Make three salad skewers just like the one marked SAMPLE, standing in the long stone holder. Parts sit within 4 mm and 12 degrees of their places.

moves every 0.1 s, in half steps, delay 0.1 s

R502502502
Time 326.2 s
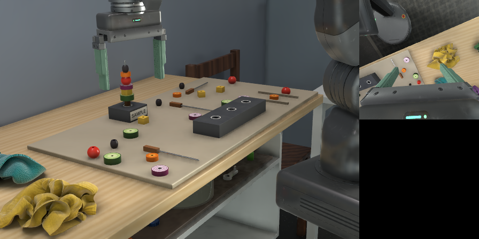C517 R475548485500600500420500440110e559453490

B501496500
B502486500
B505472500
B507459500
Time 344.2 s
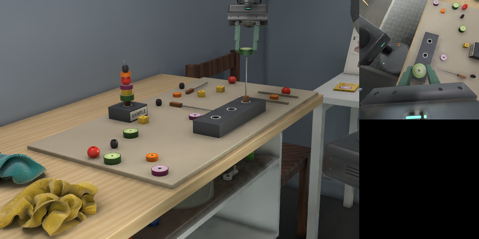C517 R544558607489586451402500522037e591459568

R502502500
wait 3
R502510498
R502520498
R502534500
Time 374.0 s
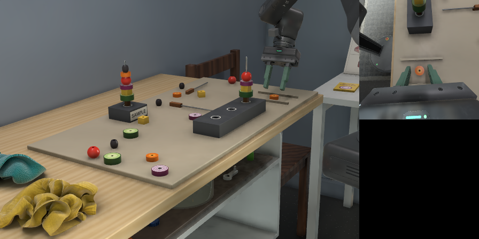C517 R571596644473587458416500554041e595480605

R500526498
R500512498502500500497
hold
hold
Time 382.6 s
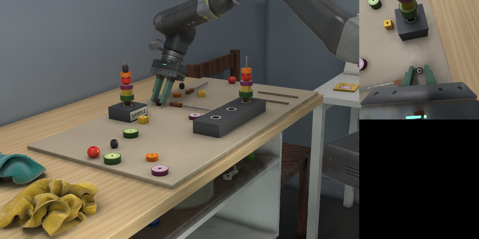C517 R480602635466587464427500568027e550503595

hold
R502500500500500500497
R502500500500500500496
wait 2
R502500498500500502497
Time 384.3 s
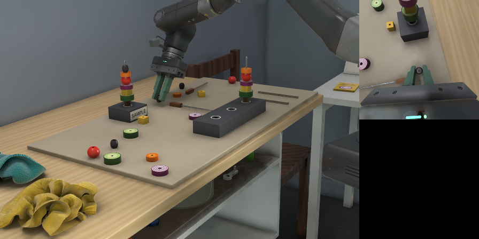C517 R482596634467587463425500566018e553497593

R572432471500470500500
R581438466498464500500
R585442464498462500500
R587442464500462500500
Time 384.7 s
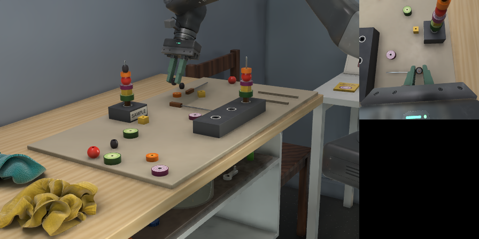C517 R495582629475587457413500550018e560488590

R589442464500462498500
R589442464500462498500
R587442464500462498500
R587442464500462498500
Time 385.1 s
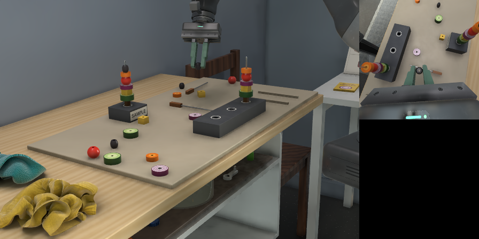C517 R516568620489587452402499520018e572473581

R589446464498462498500
R589452464498466500500
R583466464500474500500
R575482467500482498500
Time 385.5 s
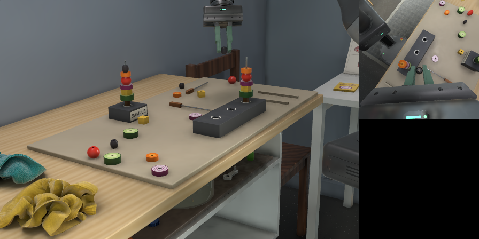C517 R534556612502587450400499495018e582464572

R556502477500488498500
R537516487
R519518492
R508512495
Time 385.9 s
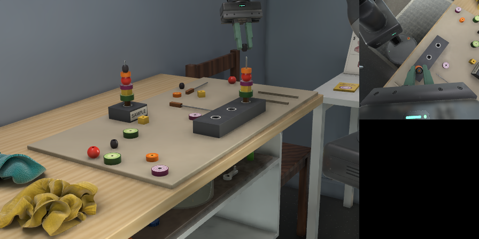C517 R544556608506587451401500488018e586461570

R502506498
hold
hold
hold
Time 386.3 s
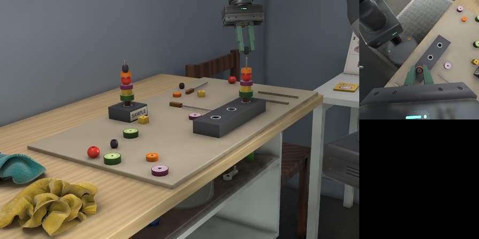C517 R545558607506587451401500488018e586461570

R502510498
R502520498
R502530498
R500536500
R500538500
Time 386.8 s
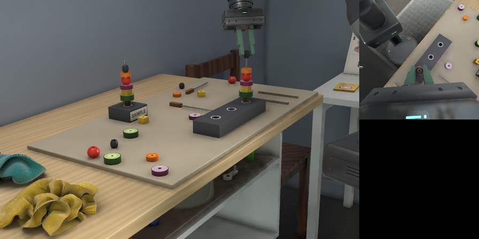C517 R545562607506587451401500488018e585462571

R502534500500500500513
R504520498
R502508498
hold
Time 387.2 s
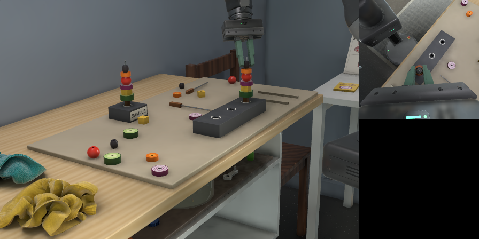C517 R545568607507587450401500488018e582464573

hold
hold
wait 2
R497490516
R493480535502498502500
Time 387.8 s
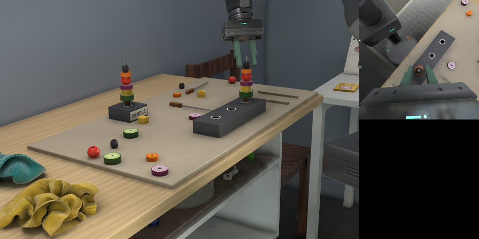C517 R545567609506587451401500488031e582465574

R478484542512490503500
R462496542520482504497
R453512530527478506500
R454524520529476507500
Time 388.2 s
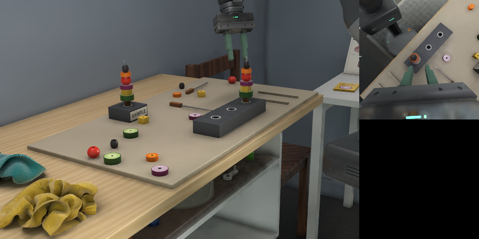C517 R537566618509593463403500476031e578466574

R455526512529476509500
R455528512529476511500
R455528512527476514500
R453528512527476514500
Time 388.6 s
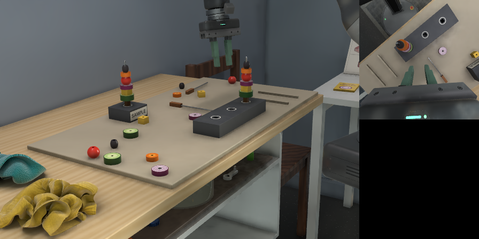C517 R528571621507598483408500461028e575467571

R455528512527476514500
R455528512526476516500
R455528512524478518500
R455528514524476518500
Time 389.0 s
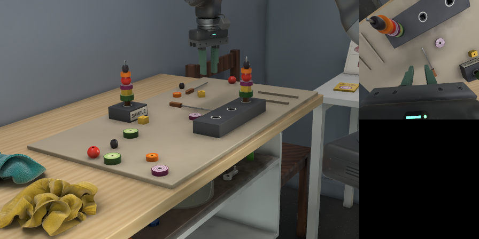C517 R518577624498600503417500445028e572467568

R455528514524476520500
R453528512524476522500
R455528512522476522500
R457526512520478520500
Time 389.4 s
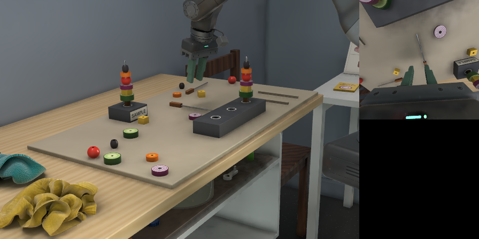C517 R506584627480596520430500429028e568469567

R461524512518480520500
R467522511514482519500
R477522508511486515500
R484524505507490511500
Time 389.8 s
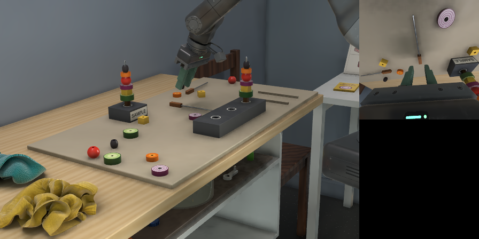C517 R498589630465590526440500420028e564472569

R492518501505494506500
R498512500
hold
hold
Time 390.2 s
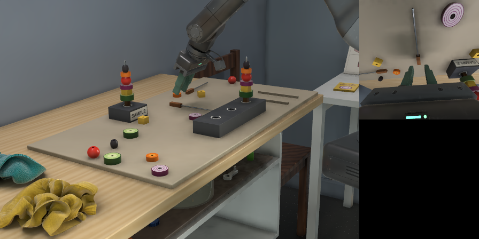C517 R497591630462588527442500418028e562474569

hold
R502500500
hold
R502500502
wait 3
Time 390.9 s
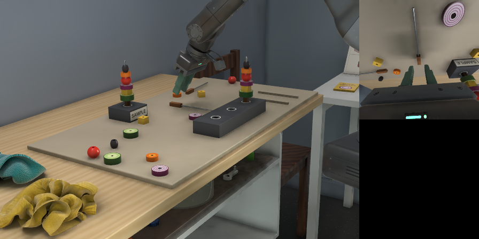C517 R497591631462588527442500418028e562474570

R502512498
R504526500
R502538500
R502542500
R502536498
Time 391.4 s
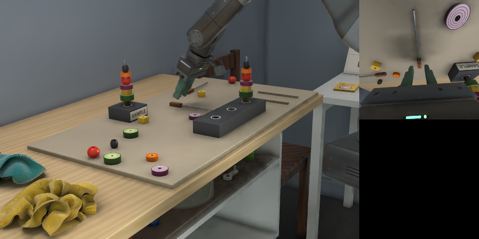C517 R497597631462588527442500418028e559477572

R502524500
R504514500
hold
R502500498
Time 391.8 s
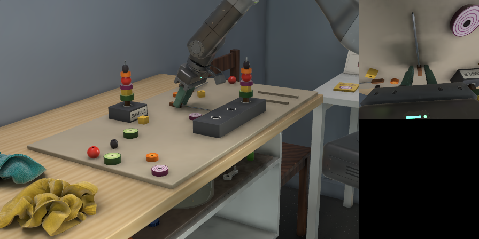C517 R497602631462588527442500418028e557479573

R502500498500500502472
hold
R502500500
hold
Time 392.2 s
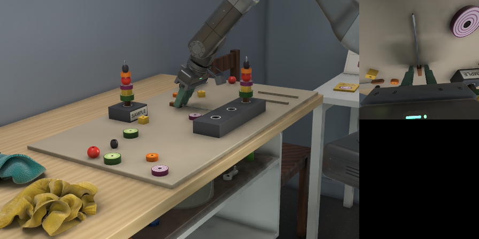C517 R497602631461588527442500418011e557479573

hold
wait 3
R504482498498498496500
R507464493495492492500
R513460487493484487500
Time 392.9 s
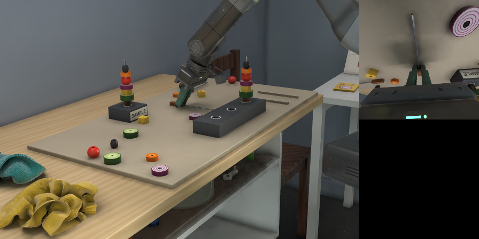C517 R497600631462589526443500418010e558478573

R516466482488478481500
R518474482488474477500
R518482482488474475500
R518488480490474475500
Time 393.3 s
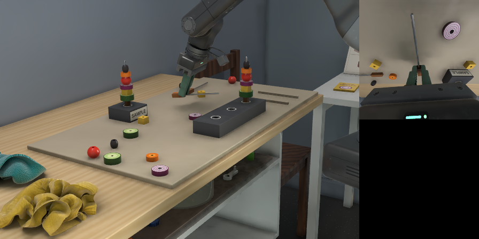C517 R500593627471595514456500410010e563474571

R520492480492474475500
R520492480491472473500
R520492480493472472500
R518494480496474474500
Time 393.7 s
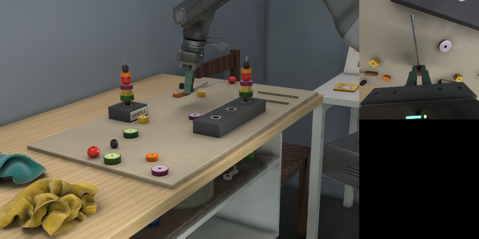C517 R504590623488599503476500403010e562475571

R518494480498474474500
R520494480497474472500
R520494480499474472500
R518492480502474474500
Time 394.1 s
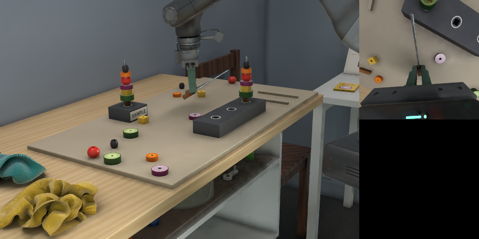C517 R508588619509600500496500400010e558477569

R520492480502472474500
R520494480504472474500
R520494480506474473500
R520494480508474473500
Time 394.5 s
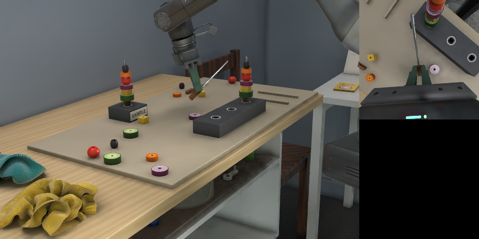C517 R511586614528596505517500401010e554478566

R520494480508474473500
R520492480510474475500
R520492480510472475500
R522494480512472475500
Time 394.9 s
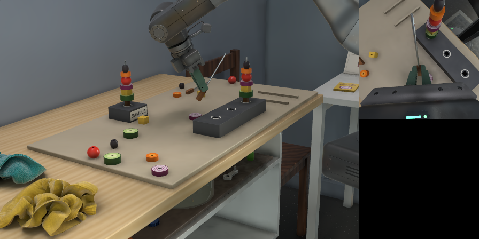C517 R516584609546587520539500408010e550479559

R520494480514474477500
R522494478514474479500
R524492478514474479500
R524492478516474478500
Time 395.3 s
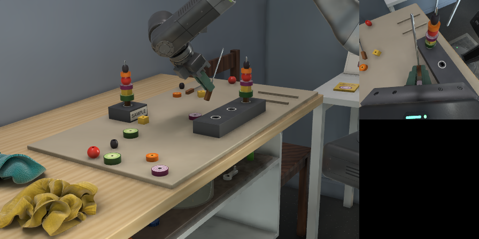C517 R520583605555575538557500418010e548479552

R524494476518474478500
R528494471518472480500
R529494471518474482500
R533496469519476484500
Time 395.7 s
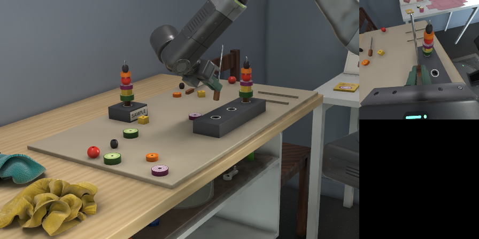C517 R524581600556561556571500429010e548479546

R533500467517480486500
R529508469511486493500
R524518476506492495500
R515518487
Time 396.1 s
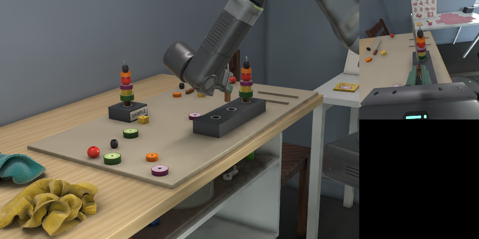C517 R531581592551548571581500442010e547479537

R508514495
hold
hold
hold
